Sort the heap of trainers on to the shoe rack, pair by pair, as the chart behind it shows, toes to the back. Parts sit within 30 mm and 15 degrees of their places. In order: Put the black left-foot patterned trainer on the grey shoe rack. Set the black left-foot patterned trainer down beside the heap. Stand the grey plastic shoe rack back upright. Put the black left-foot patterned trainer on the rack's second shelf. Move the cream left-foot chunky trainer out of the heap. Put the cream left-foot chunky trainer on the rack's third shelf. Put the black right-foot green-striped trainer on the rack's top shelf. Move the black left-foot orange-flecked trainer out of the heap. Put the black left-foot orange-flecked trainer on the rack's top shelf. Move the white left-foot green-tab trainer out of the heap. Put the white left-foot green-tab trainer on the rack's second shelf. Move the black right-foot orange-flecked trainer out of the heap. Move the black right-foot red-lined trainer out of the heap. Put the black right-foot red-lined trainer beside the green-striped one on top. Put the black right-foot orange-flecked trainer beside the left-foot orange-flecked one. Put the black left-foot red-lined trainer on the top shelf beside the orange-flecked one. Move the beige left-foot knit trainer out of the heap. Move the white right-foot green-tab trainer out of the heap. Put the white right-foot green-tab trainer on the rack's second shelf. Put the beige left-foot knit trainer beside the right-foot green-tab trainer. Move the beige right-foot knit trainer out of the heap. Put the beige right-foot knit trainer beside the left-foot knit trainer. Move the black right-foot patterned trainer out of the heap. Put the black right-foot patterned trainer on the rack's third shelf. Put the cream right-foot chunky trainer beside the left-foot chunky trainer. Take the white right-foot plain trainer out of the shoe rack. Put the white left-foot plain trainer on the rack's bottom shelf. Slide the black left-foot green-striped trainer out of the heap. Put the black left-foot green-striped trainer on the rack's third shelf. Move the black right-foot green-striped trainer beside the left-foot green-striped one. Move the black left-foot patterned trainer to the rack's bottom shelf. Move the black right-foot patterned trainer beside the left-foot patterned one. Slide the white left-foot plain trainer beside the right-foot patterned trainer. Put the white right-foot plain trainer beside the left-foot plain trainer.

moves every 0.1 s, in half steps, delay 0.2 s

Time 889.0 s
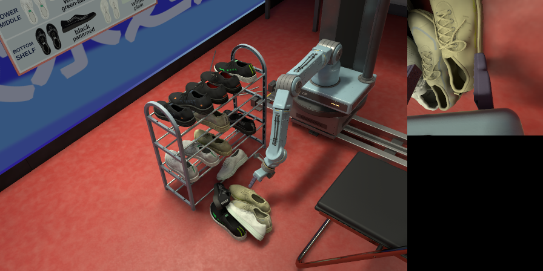C542 R535875563461592492565534568072e574762612

R500500500
hold
R499504499
R490520496497500503500
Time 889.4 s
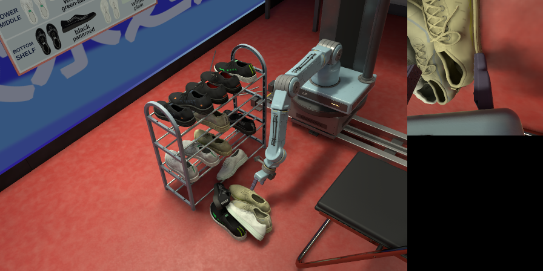C542 R536876562463592488566535567072e573763613

R484538493496500504500
R480550492
R479550490499500501500
R482542493
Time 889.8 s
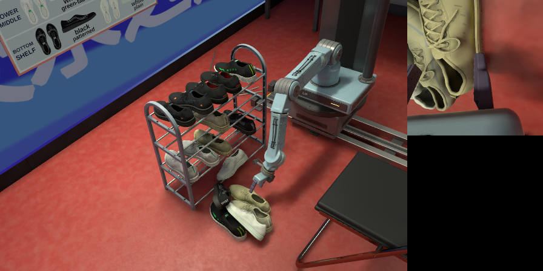C542 R533883561462591487565537566072e573771612

R486534494
R486530494
R487528496500500500493
R490516493
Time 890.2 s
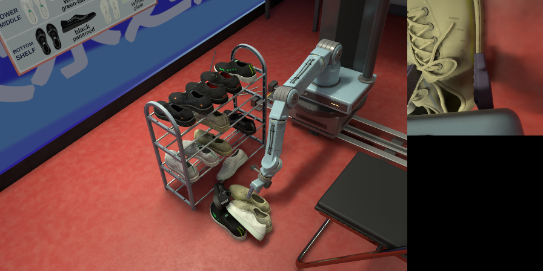C542 R530891560462591487566537566072e573782614

R491504492499500499483
R491502492
R493502493499500501490
R496502496499500501490
